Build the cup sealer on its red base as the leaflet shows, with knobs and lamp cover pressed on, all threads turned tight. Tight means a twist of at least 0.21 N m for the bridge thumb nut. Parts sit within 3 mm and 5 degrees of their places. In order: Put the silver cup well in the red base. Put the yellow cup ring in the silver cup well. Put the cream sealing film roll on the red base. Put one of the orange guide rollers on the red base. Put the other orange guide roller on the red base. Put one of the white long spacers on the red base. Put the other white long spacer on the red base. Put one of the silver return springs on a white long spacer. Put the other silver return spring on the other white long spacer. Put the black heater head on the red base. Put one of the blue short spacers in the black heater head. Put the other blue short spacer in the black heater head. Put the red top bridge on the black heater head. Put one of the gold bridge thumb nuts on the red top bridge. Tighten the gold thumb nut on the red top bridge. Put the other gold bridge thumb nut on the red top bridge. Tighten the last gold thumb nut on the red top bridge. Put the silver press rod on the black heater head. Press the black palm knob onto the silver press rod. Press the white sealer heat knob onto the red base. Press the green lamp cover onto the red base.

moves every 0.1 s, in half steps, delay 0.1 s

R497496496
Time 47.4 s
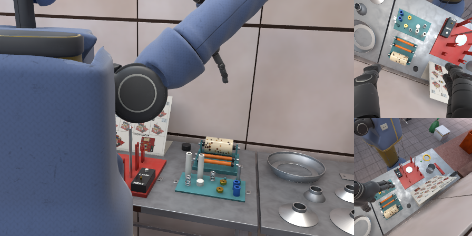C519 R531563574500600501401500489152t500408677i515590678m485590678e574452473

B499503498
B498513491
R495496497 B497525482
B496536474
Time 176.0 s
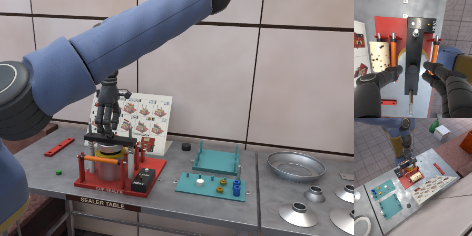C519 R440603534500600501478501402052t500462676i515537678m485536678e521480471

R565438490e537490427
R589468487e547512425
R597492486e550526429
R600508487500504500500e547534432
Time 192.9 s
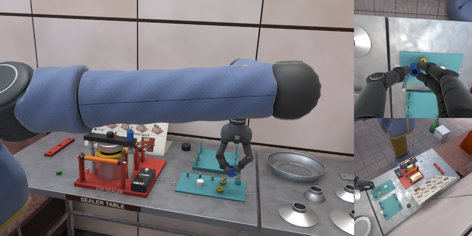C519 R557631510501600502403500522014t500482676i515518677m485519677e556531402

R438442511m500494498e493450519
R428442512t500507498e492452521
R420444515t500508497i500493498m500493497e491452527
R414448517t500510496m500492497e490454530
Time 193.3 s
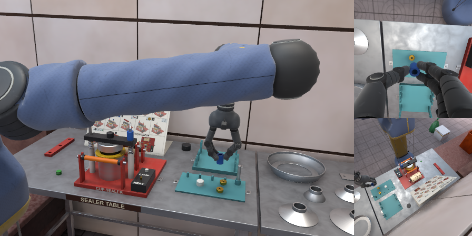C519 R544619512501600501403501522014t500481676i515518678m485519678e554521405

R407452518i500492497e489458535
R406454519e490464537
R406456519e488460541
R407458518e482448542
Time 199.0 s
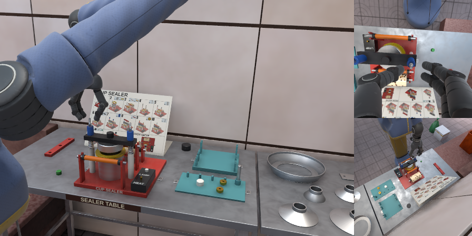C519 R416596542497600500403497522043t500466677i515532678m485532678e505473485

R433524573499500498500
R433534573
R435538567m500501500
R439540564e436530564
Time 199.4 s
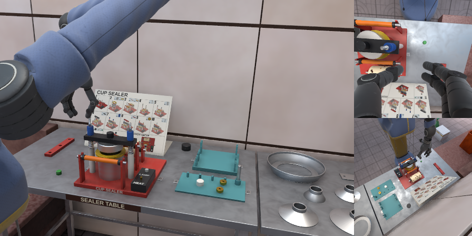C519 R402601558498600498403498522045t500465677i515533678m485533678e490474500

R439544564504500500500e432530561
R437546565e432536561
R437546565
R438546567502500499500
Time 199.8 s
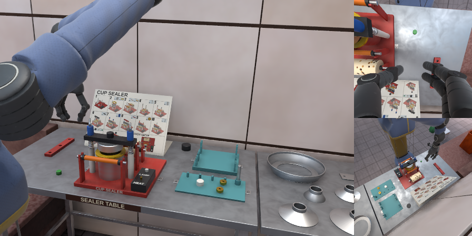C519 R388611572498600499402498522046t500465677i515533678m485534678e474480514

R440546566
R441550563e428544550
R442554562504500500500
R443556560
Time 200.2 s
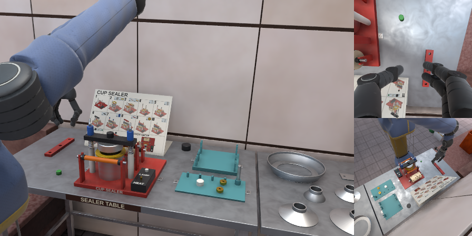C519 R375622587499600499402499522046t500465677i515533678m485534678e458489526

R446562557
R450568555e430560539
R458578545503500498500
R466584536
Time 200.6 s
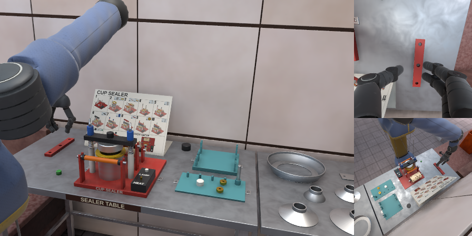C519 R364637600499600499402499522046t500465677i515533678m485534678e442501535

R478570521
R491546508
R498522501
hold
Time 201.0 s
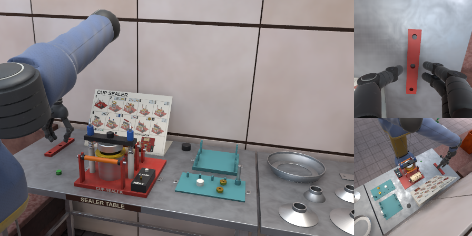C519 R360650604500600500403500522046t500465677i515533678m485534678e434512540

hold
hold
R498510501
R499522503e492520505
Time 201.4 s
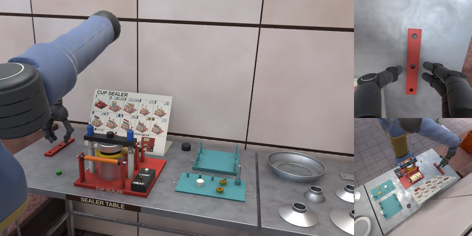C519 R360651604500600501402500522046t500465677i515533678m485534678e434513540

R500528500e492520505
R499526498
R499520498
R499512498
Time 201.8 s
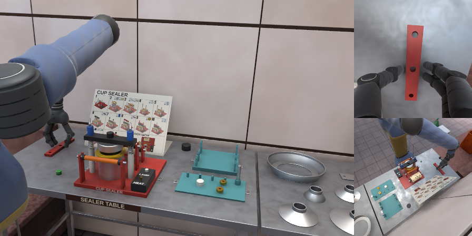C519 R360657604500600500402500522046t500465677i515533678m485534678e433517541

R499504498
hold
hold
Rt500505500i500496500m500496500
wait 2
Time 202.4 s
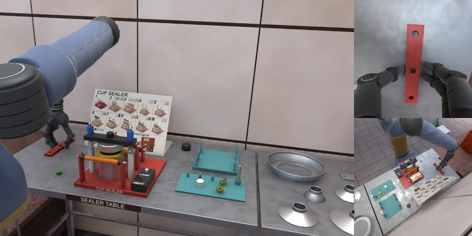C519 R360658604500600500402500522045t500466676i515533678m485533678e433518541

Rt500505500i500496500m500496500
Rt500505500i500496500m500496500
Ri500496500
R497500499t500499500i500496500m500501500
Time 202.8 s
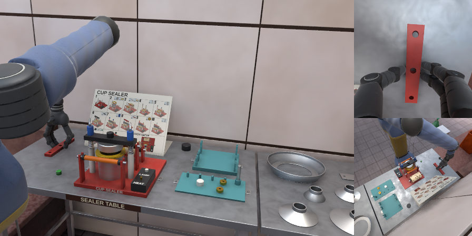C519 R360658604500600500403500522035t500471677i515528678m485528678e433518541

Rt500506498i500496499m500496499
Rt500514495i500491497m500490497
Rt500521493i500487496m500485496
R499490498t500519493
R499476498500498500500i500486496
R502448496500492500500
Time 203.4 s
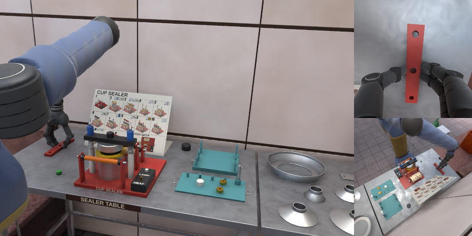C519 R360658604500600500402500522030t500474676i515527677m485527678e433518541

R510420489500482500500e511440484
R516408480500472500500e517426478
R522414475500466500500e523432476
R528426473500466500500e527440476
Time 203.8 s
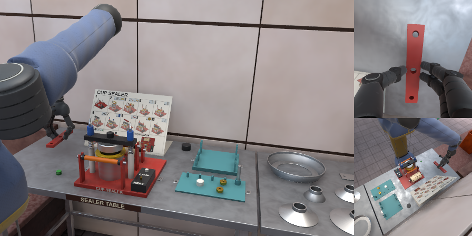C519 R363643602500600501400500509030t500474676i515527678m485527678e437505537

R533434470497464499500e528442473
R537436465497464499500e531442471
R539440461500464500500e536444468
R543444459500464500500e537446465
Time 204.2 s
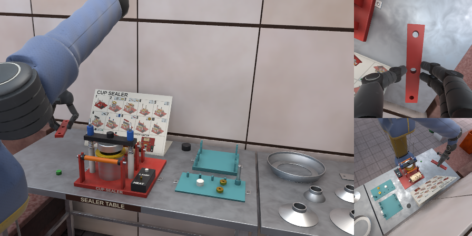C519 R370629596500600501402500482030t500474676i515527678m485527678e444491530

R543448456499464498500e537450465
R546450457499464498500e540454463
R548454456497464499500e541454460
R547456454497466499500e540456458
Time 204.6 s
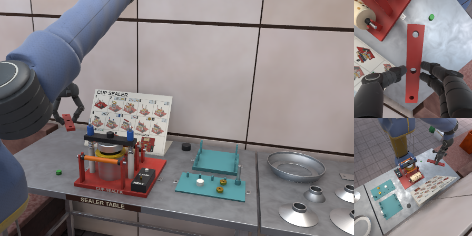C519 R380618586500600501411500455030t500474676i515527678m485527678e454478521

R547456454500466500500e541458456
R548458453500464500500e552472458
R549458450497464499500e566490463
R550458452497464499500
